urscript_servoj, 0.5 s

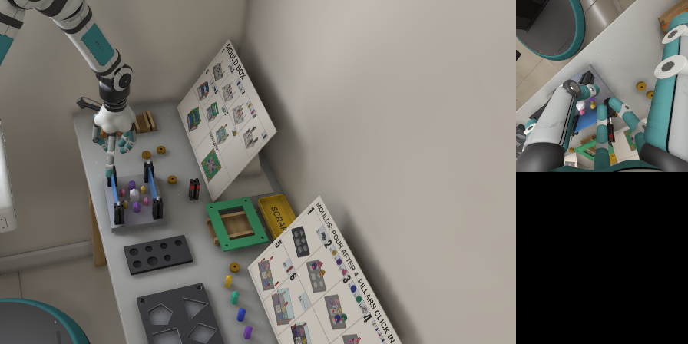R joints -30 32 120 -1 28 34, 442 223 133, -1 -1 -100, 100 -5 0, 24, tips 0 -20 147, 113 -37 129, 12 16 147, -11 16 146, -113 -36 129. Torso joints 780. Base. Camera 204 -952 1335, 36 60 -72, 92 -36 15
servoj([-0.5298, 0.5586, 2.1012, -0.0115, 0.4892, 0.5939])
rq_move(217)
set_thumb([0.000, -0.020, 0.147])
set_index([0.113, -0.037, 0.129])
set_middle([0.012, 0.016, 0.147])
set_ring([-0.011, 0.016, 0.146])
set_little([-0.113, -0.036, 0.129])
set_torso([0.780])
set_base([0.000, 0.000, 0.0000])

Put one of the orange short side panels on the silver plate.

servoj([-0.7000, 0.7489, 1.7847, 0.0014, 0.6076, 0.7271])
set_thumb([0.000, -0.020, 0.146])
set_index([0.113, -0.037, 0.130])
set_ring([-0.011, 0.016, 0.147])
set_little([-0.113, -0.037, 0.129])
